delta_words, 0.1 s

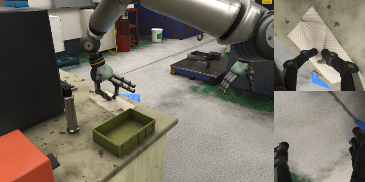R 506 438 936, 0 100 0, -100 0 -7, 126, tips 0 -75 145, 23 74 147, 0 74 147, -23 74 147. L -110 399 777, 28 96 0, -96 28 2, 6, tips 0 13 145, 23 -102 129, 0 -11 147, -23 -102 129. Camera 1145, 0 43 90, 100 0 0

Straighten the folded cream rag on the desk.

R right 0 L left 3 up 7 near 4 cw 7 tipleft 3 open 19t500511500i500500500m500489500r500500500
